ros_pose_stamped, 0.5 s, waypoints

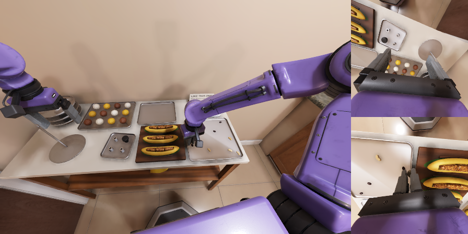R 400 -153 83, 0 0 -100, -10 99 0, 11. L 479 320 266, 0 0 -100, 0 100 0, 94. Base. Camera 126 -18 591, 65 -15 -74, -22 -98 0
right_pose: {position: {x: 0.3996, y: -0.1531, z: 0.0828}, orientation: {x: -0.051, y: 0.999, z: -0.002, w: 0.002}}
right_gripper: {position: 0.0112}
left_pose: {position: {x: 0.4792, y: 0.3196, z: 0.2656}, orientation: {x: 0.000, y: 1.000, z: 0.000, w: 0.000}}
left_gripper: {position: 0.0940}
base: {forward: 0.0000, left: 0.0000, turn_left: 0.000}

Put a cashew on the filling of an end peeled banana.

right_pose: {position: {x: 0.4104, y: -0.0155, z: 0.0874}, orientation: {x: -0.504, y: 0.864, z: 0.002, w: 0.003}}
right_gripper: {position: 0.0101}
left_pose: {position: {x: 0.4798, y: 0.3200, z: 0.2652}, orientation: {x: 0.000, y: 1.000, z: 0.000, w: 0.000}}
base: {forward: -0.0001, left: 0.0000, turn_left: 0.000}
